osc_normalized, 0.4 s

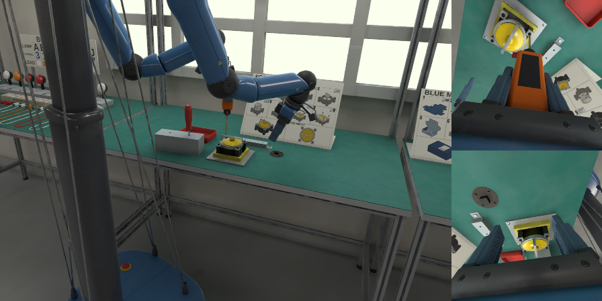R 475 -333 124, -12 36 -93, -95 -30 0, 80. L 452 -120 231, 16 -20 -97, 77 64 0, 46. Base. Camera -590 -914 567, 73 56 -40, 62 -78 3

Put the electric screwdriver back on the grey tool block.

[0.033, 0.011, -0.015, -0.027, -0.011, 0.000, 0.16, -0.080, 0.404, 0.065, 0.002, 0.001, -0.131, 0.22, 0.000, 0.000, 0.000]
